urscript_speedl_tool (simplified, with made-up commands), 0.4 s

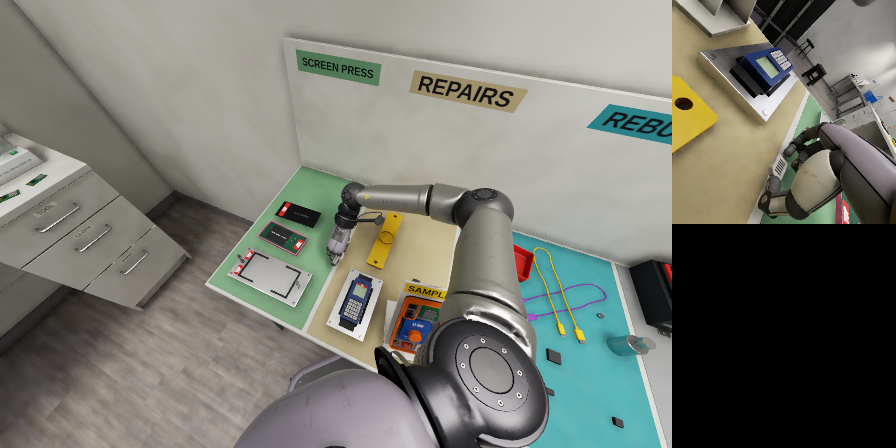R 12 621 314, 0 100 0, -49 0 -87, 17, tips 14 19 91, 14 61 92, 6 37 62, -8 34 55. Base. Head -21 55. Camera 622, 0 82 57, 100 0 0

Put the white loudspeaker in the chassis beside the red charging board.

speedl(in_tool([0.000, 0.000, 0.000, 0.00, 0.00, 0.00]), a=5)
rq_move(225)
set_thumb([0.000, 0.011, 0.000])
set_index([0.003, -0.017, 0.000])
set_middle([0.000, 0.000, 0.000])
set_ring([0.000, 0.000, 0.000])
set_base([0.000, 0.000, 0.000])
set_head([0.00, 0.00])
